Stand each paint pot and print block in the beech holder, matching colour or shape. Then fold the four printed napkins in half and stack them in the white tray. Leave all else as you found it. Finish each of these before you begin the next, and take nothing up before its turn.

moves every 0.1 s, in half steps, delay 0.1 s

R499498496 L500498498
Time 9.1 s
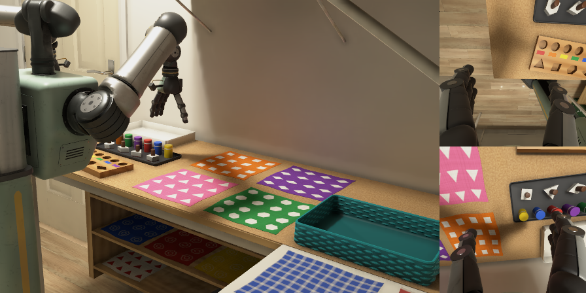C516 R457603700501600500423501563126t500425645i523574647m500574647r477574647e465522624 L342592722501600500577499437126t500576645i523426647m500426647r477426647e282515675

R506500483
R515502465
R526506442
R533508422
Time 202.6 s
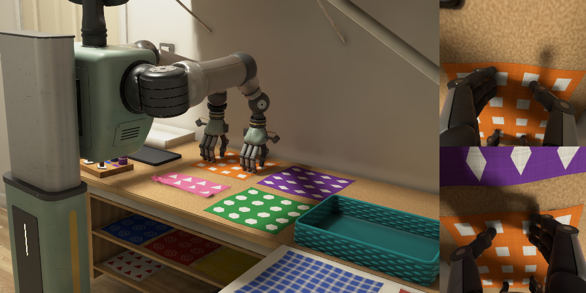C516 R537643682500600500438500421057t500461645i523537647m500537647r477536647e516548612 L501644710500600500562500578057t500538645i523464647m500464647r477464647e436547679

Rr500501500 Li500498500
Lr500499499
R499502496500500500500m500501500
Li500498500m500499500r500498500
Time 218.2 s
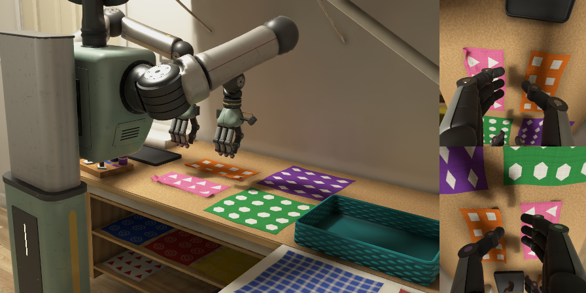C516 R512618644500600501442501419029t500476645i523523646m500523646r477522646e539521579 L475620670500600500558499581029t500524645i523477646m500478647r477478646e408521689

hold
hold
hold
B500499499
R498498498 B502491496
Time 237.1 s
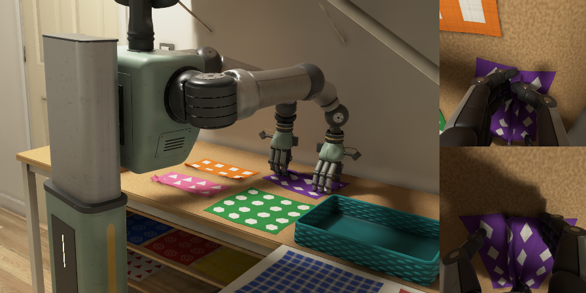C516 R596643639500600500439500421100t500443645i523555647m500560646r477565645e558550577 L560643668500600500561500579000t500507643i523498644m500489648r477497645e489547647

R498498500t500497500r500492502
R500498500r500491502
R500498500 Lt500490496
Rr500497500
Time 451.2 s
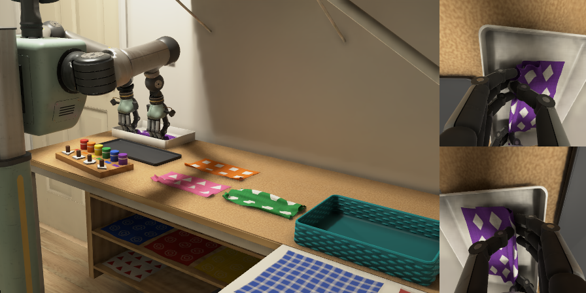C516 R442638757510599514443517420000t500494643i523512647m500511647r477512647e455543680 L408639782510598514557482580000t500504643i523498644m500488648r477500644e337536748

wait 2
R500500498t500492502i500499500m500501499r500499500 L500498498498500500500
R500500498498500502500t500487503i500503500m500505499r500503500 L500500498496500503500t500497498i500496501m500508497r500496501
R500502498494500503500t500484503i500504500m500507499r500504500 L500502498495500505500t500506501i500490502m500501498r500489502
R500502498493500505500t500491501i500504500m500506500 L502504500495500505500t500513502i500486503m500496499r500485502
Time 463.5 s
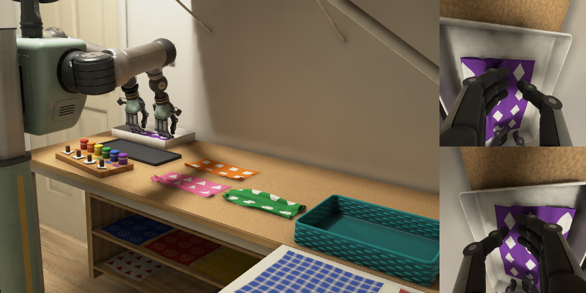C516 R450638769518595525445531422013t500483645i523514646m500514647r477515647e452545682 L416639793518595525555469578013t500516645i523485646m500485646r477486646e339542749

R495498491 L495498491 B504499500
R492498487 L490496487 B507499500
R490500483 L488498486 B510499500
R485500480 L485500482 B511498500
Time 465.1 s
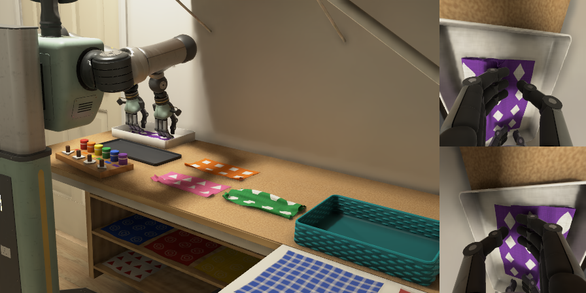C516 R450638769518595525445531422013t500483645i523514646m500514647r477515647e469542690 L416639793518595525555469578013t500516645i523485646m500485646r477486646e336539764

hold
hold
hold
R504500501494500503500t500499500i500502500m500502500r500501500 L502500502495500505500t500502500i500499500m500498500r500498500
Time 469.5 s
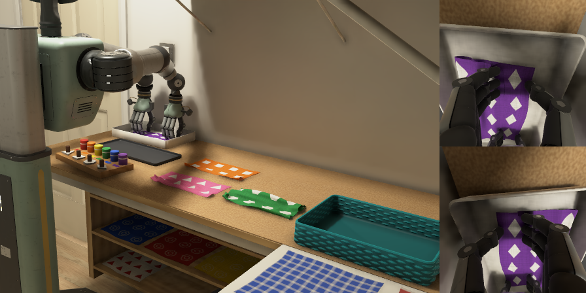C516 R455642772497600496442495418029t500476645i523522646m500522647r477522647e445553701 L419643798498600497558504582041t500530645i523471647m500471646r477471646e365547755

R501502496t500503499i500499500m500497499r500498500 L502502502t500496500m500504500r500505500
R501502496t500508498i500496499m500495499r500496499 L502502500i500503500m500504500
R499502496t500512496i500494498m500493498r500494498 Lt500496499i500502500m500501500r500501500
L499502496t500491498i500505499m500504499r500504499
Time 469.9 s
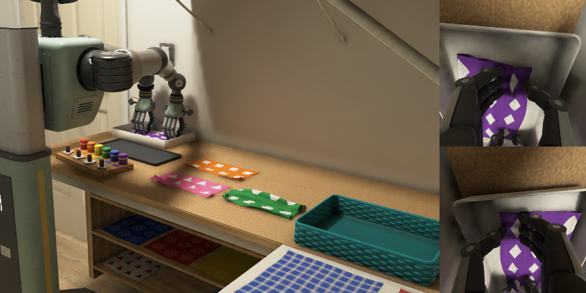C516 R456642773497600496442495418017t500482644i523519646m500517646r477518646e443554702 L420643799497600497557504582032t500525645i523476646m500475646r477476646e368548753

Rt500506498 Lt500488497i500507499m500505499r500505499
Rt500500501i500499500m500499500r500499500 Lt500491497
Rt500497502i500500501r500500501 Lt500496499
Rt500496502i500501501m500501501r500501501 Lt500500501
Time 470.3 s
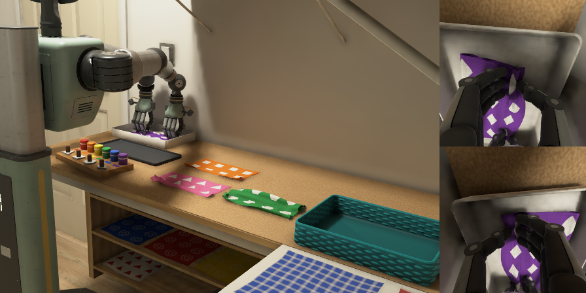C516 R456643773497600496442495418006t500489642i523515645m500513645r477514645e442555702 L420643799497600496558505582018t500515642i523482645m500480645r477480646e368549753

Ri500501501 Lt500502502i500500501m500500501
Rt500497502 Lt500503502r500500501
hold
Rt500497501m500501500 Lt500502501
Rt500498501
Lt500503500i500498500m500498500r500499500
Rr500501501 L500502500t500510501i500491501m500492501r500492501
L500502502t500517501i500484501m500486501r500486501
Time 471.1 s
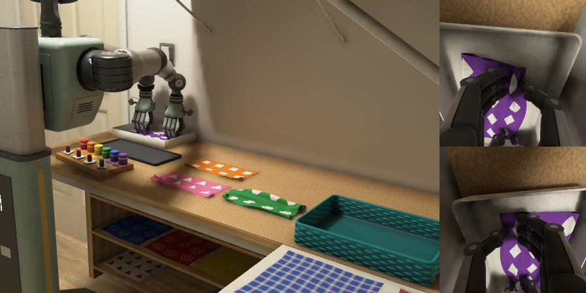C516 R456642773497600496442495418012t500485644i523516646m500514646r477515646e442555702 L420643799497600496557505582020t500518644i523482646m500480646r477481646e369549753

Rt500498501 L500502500t500518501i500484500m500486500r500485500
L502502500t500517501i500486500m500489500r500487500
L502502500t500514500i500491500m500495500
L502502500t500512500i500497500r500498500
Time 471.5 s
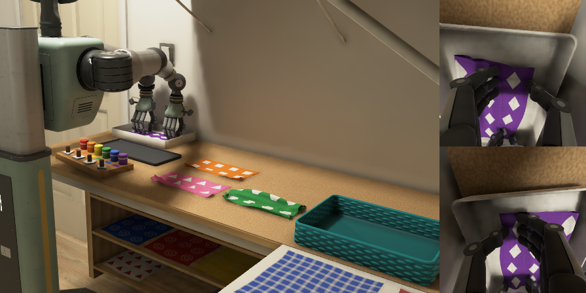C516 R456642773497600496442495418012t500485644i523516646m500515646r477516647e442555702 L421643800497600497557504582049t500532645i523466647m500466647r477466647e370550752

L500502502t500510500i500501500
L500502502498500502500
L500502500t500502500i500501500m500501500
L500502498t500494500i500502500m500503500r500503500
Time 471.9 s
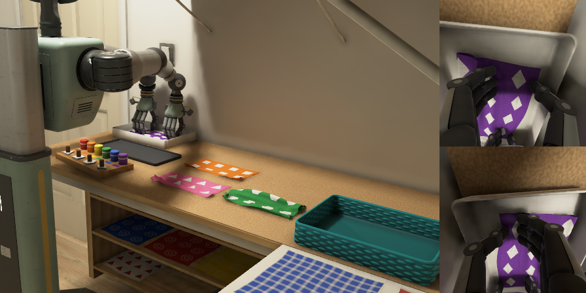C516 R456642773497600496442495418013t500484644i523516646m500515646r477516647e442555702 L421643802497600496558505582058t500540644i523464647m500464647r477463647e374551750

Lt500489499i500504499m500505499r500505499
Lt500487499i500506499m500506499r500506499
Lt500491499m500505499r500505499
Lt500496500i500503500r500503500
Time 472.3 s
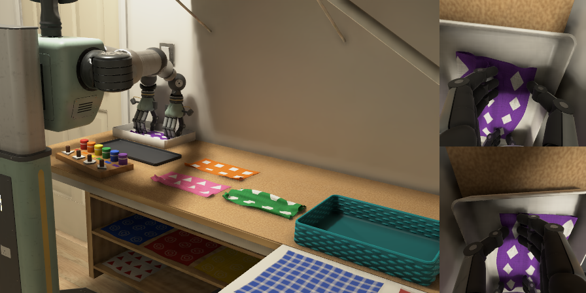C516 R456642773497600496442495418012t500485644i523516646m500515646r477516647e442554702 L422643802497600496558505582046t500532644i523467646m500468646r477468646e375552749

Lt500498500i500503500m500503500r500503500
Lt500500501i500502501
R499500492m500500501 Lt500498500m500502500r500502500
R499494492t500497501i500501501m500501501r500501500 L495494493t500494499i500504500m500504500r500504500
R497488490t500495501i500503501m500504501r500503500e510486499 L495490491t500489498i500506499m500506499r500506499
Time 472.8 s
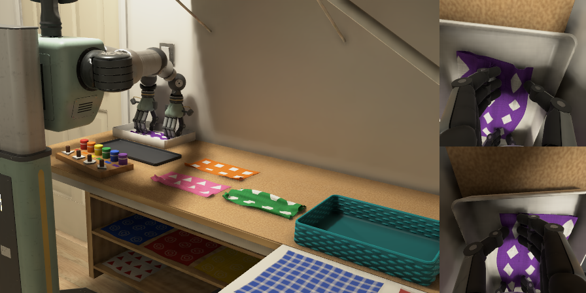C516 R456642773497600496442495418013t500484644i523516646m500515646r477516647e442554702 L422643802497600496558505582038t500529644i523471646m500472646r477472646e375552749

R494484487t500495500i500504500m500505500r500504500e521474495 L490486487t500489498i500507499m500507499r500506499
R491484483t500496500i500503500 L485482482t500491498i500506499m500506499r500506499
R489488481 L483486478t500493499i500506499m500506500r500506500
R485492480 L482492476502502498500t500505503i500499501m500498502r500498502
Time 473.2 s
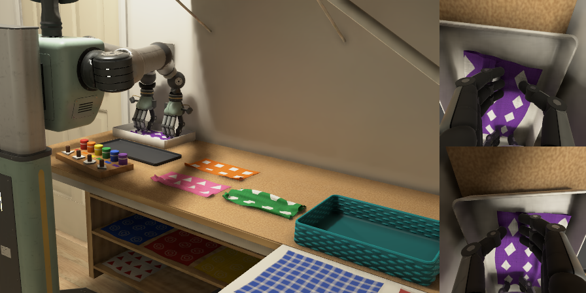C516 R455640772497600496442495418022t500480645i523519646m500519647r477519647e447549700 L420641800497600496557505582021t500518642i523478646m500479645r477478645e371548752

R485496478502500500500 L484494476t500505503i500501501m500499501r500500501
R485496478 L484494476t500503502i500499501
R491496483 L489496481t500502501r500500501
L495496491t500501500r500500501
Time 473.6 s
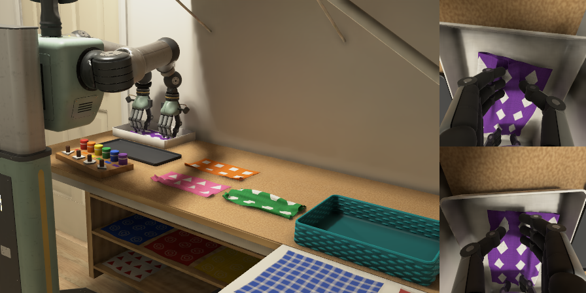C516 R452639768498600497442496418024t500479645i523519647m500520647r477520647e454545698 L417640796498600497558504581023t500520644i523479646m500480646r477479646e361544757

R499498496 Lt500496499i500502500m500502500r500502500
Lt500501501i500501501m500500501r500501500
R497500494 L497500496
R497502490 L497500492
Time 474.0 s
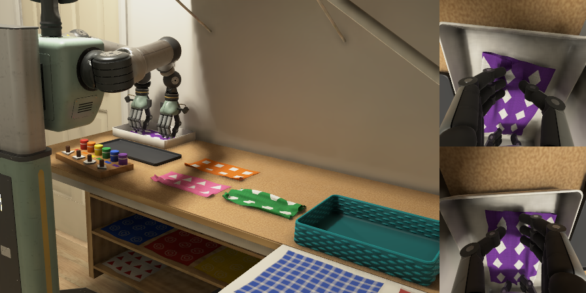C516 R451639768498600497442496418024t500479645i523519647m500520647r477520647e455544697 L417640795498600496558504581021t500519644i523480647m500481646r477480647e360544757

R494502489 L495502491
R490504489502500500500 L494504489502500500500
R490506489 L492506489
R492506489 L493506491
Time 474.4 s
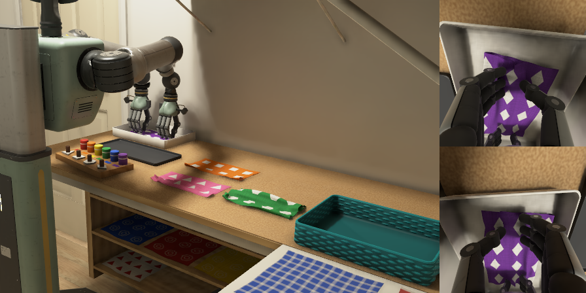C516 R450639766498600497443496418024t500479645i523519647m500520647r477520647e457544696 L416641794498600497558504581024t500521645i523480647m500480647r477480647e358544758

R493508491 L495506493
R497508492 L497508494
R499508496 L499508496
R500504498 L500504498
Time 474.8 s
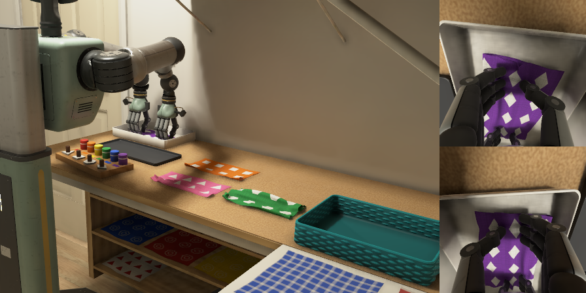C516 R449642765498600497442496418024t500479645i523519647m500520647r477520647e458545696 L415643793498600497558504581024t500521645i523480647m500480647r477480647e356544759

hold
R499500496 L497502496t500501500
hold
hold
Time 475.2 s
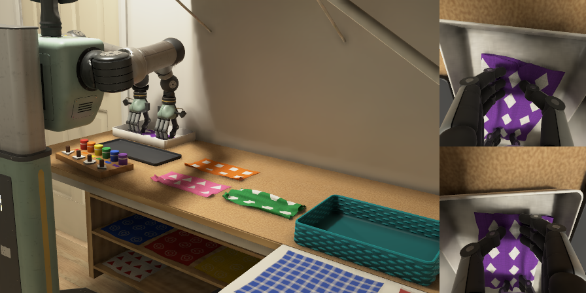C516 R449642765498600497442497418023t500479645i523519647m500520647r477520647e458545696 L415643793498600497558503581024t500521645i523480647m500480647r477480647e357545759

R497500496t500501500i500499500m500499500r500499500 Lt500499500i500503499m500502500r500502500
R497500494t500504500i500496500m500495500r500495500 L497502494t500496500i500506499m500505499r500505499
Rt500505500i500495500 Lm500506500r500506500
R499500494t500505500i500495500m500495500r500495500 L495500495t500496500i500505500m500505500r500505500
R497500492t500505500i500495500m500494500r500495500 L495500493t500496500i500505500m500505500r500505500
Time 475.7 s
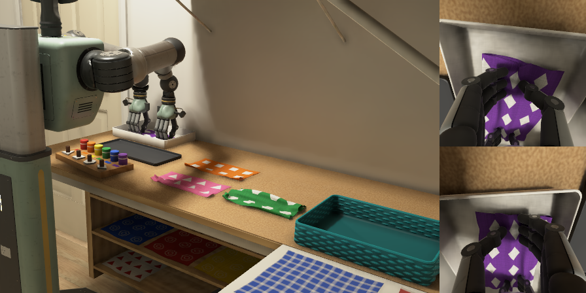C516 R448642765498600497442497418018t500481645i523517647m500517647r477517647e459545696 L415643793498600498558503581017t500519645i523484646m500484647r477483647e356545759

Rt500505500i500495500m500494500r500495500 Lt500496500i500505500m500505500r500505500
R499500494t500505500i500495500m500494500r500495500 L497500494t500496500i500505500m500505500r500505500
R499500494t500505500i500495500m500494500r500494500 L497500494t500496500i500505500m500505500r500505500
Rt500505500i500495500m500494500r500494500 Lt500496501i500505500m500506500r500506500
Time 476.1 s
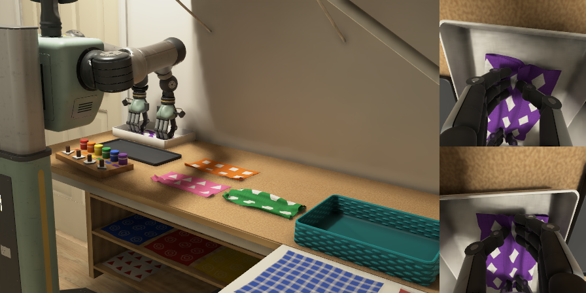C516 R448642764498600497442497418007t500486645i523511647m500511647r477511647e459545695 L414643792498600497558503581008t500515644i523489647m500489647r477489647e355545759

Rt500505500i500495500m500494500r500494500 Lt500496501i500505500m500506500r500506500
Rt500505500i500495500m500493500r500494500 Lt500495500i500505500m500506500r500506500
Rt500506500i500495500m500493499r500494500 Lt500494500i500505500m500507500r500506500
Rt500502499i500494500m500497498 Lt500494500i500505500m500507499
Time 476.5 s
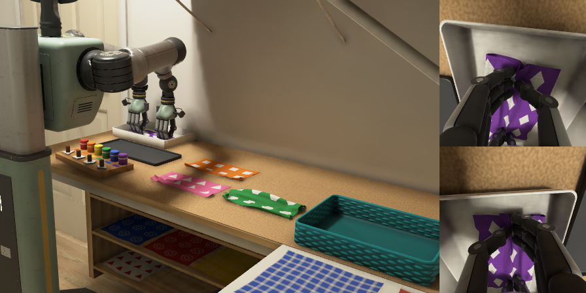C516 R448642764498600497442496418000t500489646i523506647m500507648r477505647e460545695 L414643792498600497558503581001t500511646i523495647m500493648r477495647e355544759

Rt500508497i500497499m500493497r500496498 Lt500494497i500503499m500507497r500503498
Rt500513494i500495497m500489496r500494497 Lt500487494i500505497m500511495r500506497
Rt500517492i500494496m500487495r500493496 Lt500483492i500507496m500513494r500508496
hold
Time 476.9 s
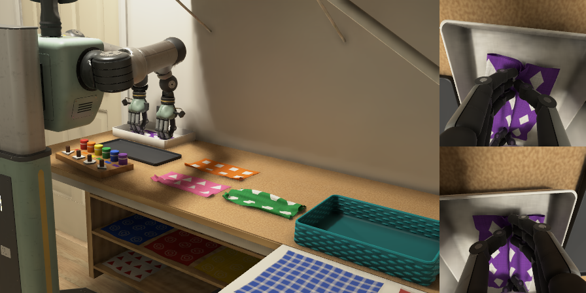C516 R448642764498600497442496418000t500490646i523501646m500507648r477500646e460545695 L414643792498600497558504581000t500510646i523500646m500493649r477500646e355544759

Ri500497499 Li500504499
hold
Li500501500
hold
R499498496 L495498497
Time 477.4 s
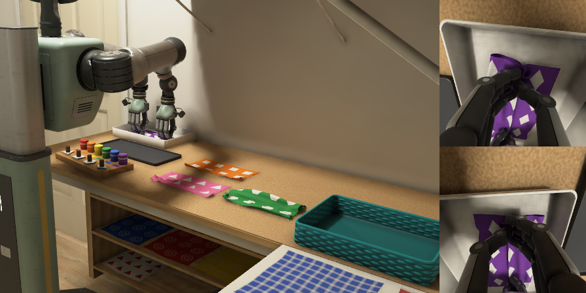C516 R448642764497600497443496418000t500491646i523497644m500508648r477499645e459545695 L414643792498600497558504581000t500509645i523505644m500492649r477502645e355544759

R499494494 L495494495
R499488494 L495490495
R499484492 L495484495r500503499
R497482492 L495482495t500488494
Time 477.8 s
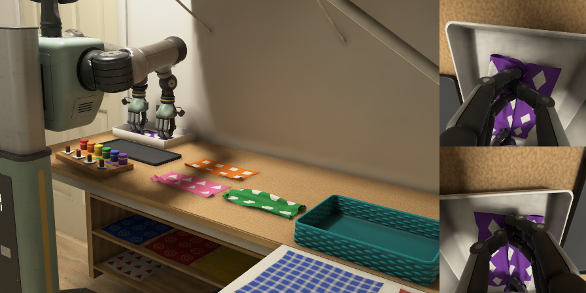C516 R447640763498600497443496418000t500491646i523497644m500508649r477498645e460544695 L414642791498600497558504581000t500504644i523505644m500493649r477505644e354544760

R495482493 L497482492
R497484492 L497484492m500515494
R499486494 L497484494
R499488496 L499488496
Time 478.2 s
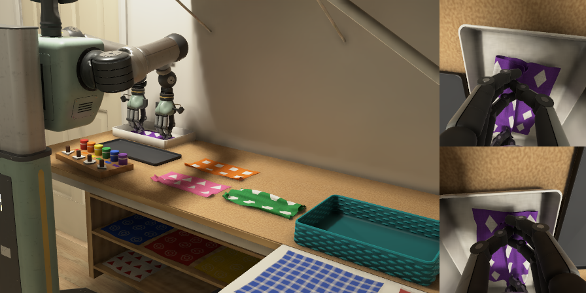C516 R447637762498600497442497418000t500492646i523496644m500508649r477495644e461541694 L413638790498600497558504581000t500503643i523505644m500492650r477506644e352541760

R497492496 L499492496
hold
R499498496
hold
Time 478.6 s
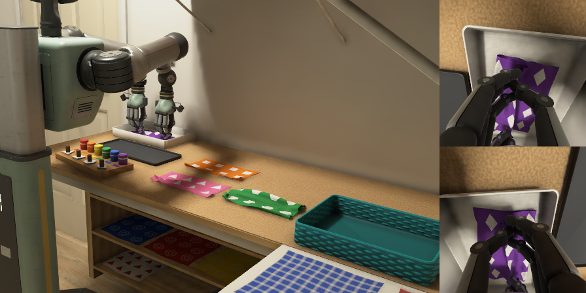C516 R447636762498600497442496418000t500492646i523496644m500508649r477495643e462540694 L413637790498600497558504581000t500503643i523505644m500492650r477506644e352540760

hold
hold
Lt500504502i500491503m500504497r500490503
hold
R500498500
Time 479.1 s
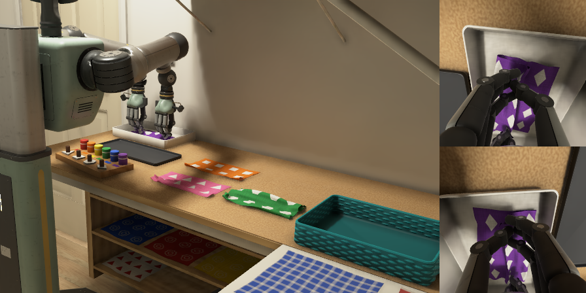C516 R447636762498600497442496418000t500492646i523496644m500508649r477495643e462540694 L413637790498600497558504581000t500505644i523501645m500492649r477502645e352540760

Lt500499499i500498500m500506497r500498500
Lt500499500m500505498r500499500
R500500498 Lm500505498
Lt500498500r500500499
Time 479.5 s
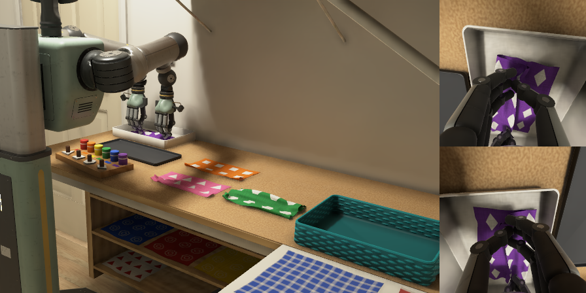C516 R447636763498600497442496418000t500492646i523496644m500508649r477495643e461540694 L413637790498600497558504581000t500506644i523497646m500492649r477497646e352540760

Lt500499499r500501500
Lr500500501
Lr500500501
Lt500498500
Lr500500499
Lt500499499
Lt500500499
hold
Lt500498499
hold
L500498500t500503500i500495501m500500498r500496501
L503498504t500511501i500487501m500491499r500488501
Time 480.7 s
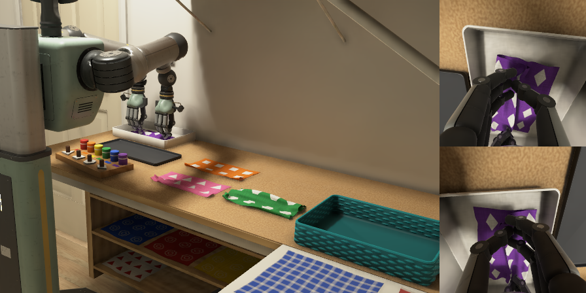C516 R447636763498600497442496418000t500492646i523496644m500508649r477495643e461541694 L413637790498600497558504581000t500506644i523498646m500492648r477497646e352540760

L505498503t500517501i500485500m500487499r500485500
L505498503i500486500m500488499r500486500
L505498503
L503498506t500504500
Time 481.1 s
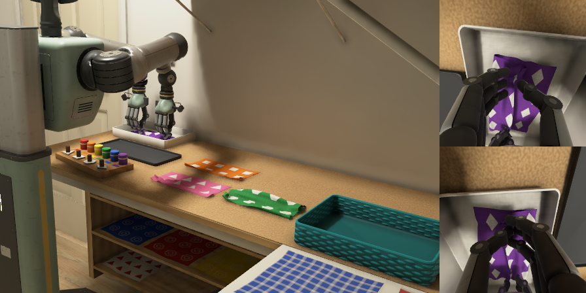C516 R447636763498600497442496418000t500492646i523496644m500508649r477495643e461541694 L414637791498600497558504581019t500519645i523484646m500482647r477484646e354541759

L503498506m500499500
L505498503r500499500
L502504500
L500512498
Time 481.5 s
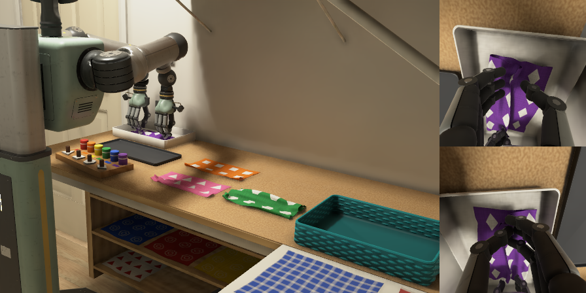C516 R447636763498600497442496418000t500492646i523496644m500508649r477495643e461541694 L415637793498600497558504581026t500523645i523479647m500479646r477479646e356541759

L500516498
L500518498
L500516498
L499512496
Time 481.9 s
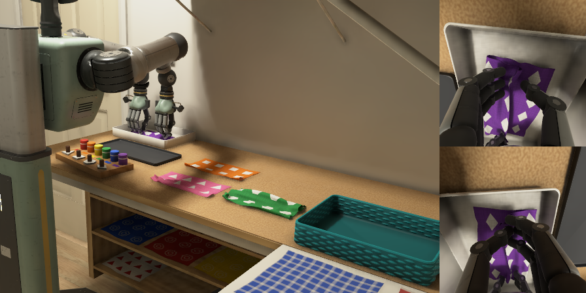C516 R447636763498600497442496418000t500492646i523496644m500508649r477495643e461541694 L415640793497600497558504581026t500523645i523479647m500479646r477479646e357544759

L499506496
L497502496
L498500498
hold
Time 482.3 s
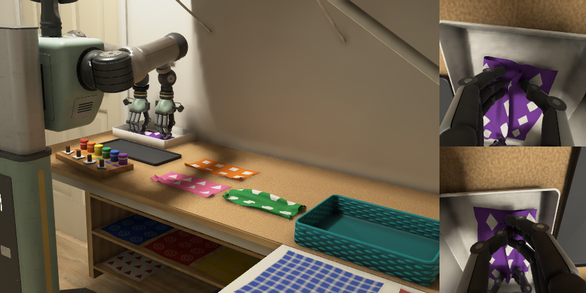C516 R447636763498600497442496418000t500492646i523496644m500508649r477495643e461541694 L415643793498600497558504581026t500523645i523479647m500479646r477479646e357545759

hold
L499498496t500498500i500502500m500501500r500501500
Lt500495500i500505500m500505500r500505500
L500500498
Lt500495500i500505500m500505500r500505500
Lt500495500i500505500m500505500r500505500
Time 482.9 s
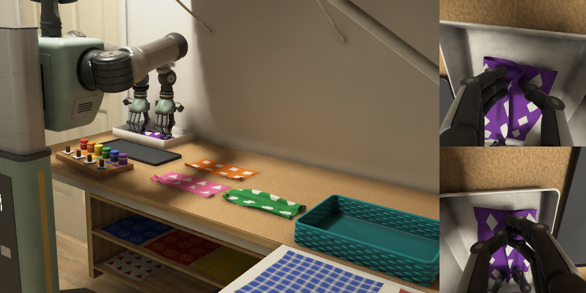C516 R447636763498600497442496418000t500492646i523496644m500508649r477495643e461541694 L415643793498600497558504581020t500519645i523483647m500482646r477482647e357545759

Lt500495500i500505500m500505500r500505500
Lt500495500i500505500m500505500r500505500
Lt500495500i500505500m500505500r500505500
Lt500495500i500505500m500505500r500505500
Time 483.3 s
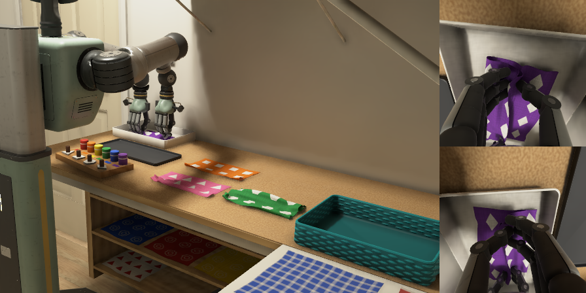C516 R447636763498600497442496418000t500492646i523496644m500508649r477495643e461541694 L415643793498600497558504581009t500514645i523488647m500488647r477488647e357545759

Lt500495500i500505500m500505500r500505500
Lt500495500i500505500m500505500r500505500
Lt500495500i500505500m500505500r500505500
Lt500494500i500506500m500507500r500506500
